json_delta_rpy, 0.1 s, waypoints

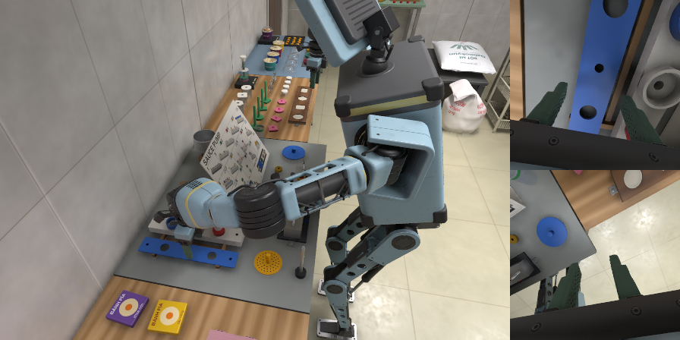R 256 -403 284, 1 -1 -100, -25 -97 0, 40. L 542 348 62, 0 0 -100, 1 -100 0, 72. Base. Camera 177 937 916, 20 -74 -64, -97 -23 -3

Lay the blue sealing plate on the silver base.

{"right": {"position": {"x": 0.0, "y": 0.6, "z": -0.5}, "rotation": {"roll": 0.0, "pitch": 0.6, "yaw": 0.0}}, "left": {"position": {"x": -0.6, "y": -0.2, "z": -11.8}, "rotation": {"roll": 0.0, "pitch": -0.1, "yaw": 0.4}}, "base": {"forward": -0.3, "left": 0.0, "turn_left": 0.0}}
